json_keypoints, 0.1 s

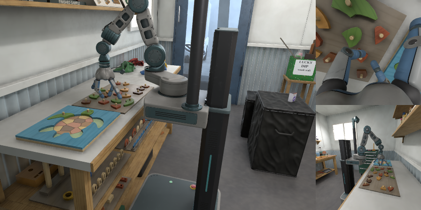R 453 -20 873, 0 1 -100, 42 91 1, 26, tips 0 -23 158, 124 0 138, 0 22 157, -124 0 138. Base. Camera -183 1101 1309, 26 -89 -36, -96 -29 3
{"arm": {"points": [452.2, -20.6, 993.1, 443.0, -40.7, 872.9, 462.2, 1.3, 873.3], "thumb": [0.0, -22.8, 157.6], "index": [123.6, 0.0, 138.0], "middle": [0.0, 22.3, 157.4], "ring": [-123.5, 0.0, 138.1]}, "base": [0.0, 0.0, 0.000]}

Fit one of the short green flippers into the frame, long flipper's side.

{"arm": {"points": [433.8, -59.6, 993.0, 425.1, -81.4, 873.1, 441.9, -38.8, 872.9], "thumb": [0.0, -22.6, 157.1], "index": [123.9, 0.0, 137.7], "middle": [0.0, 22.7, 157.5], "ring": [-123.9, 0.0, 137.8]}}
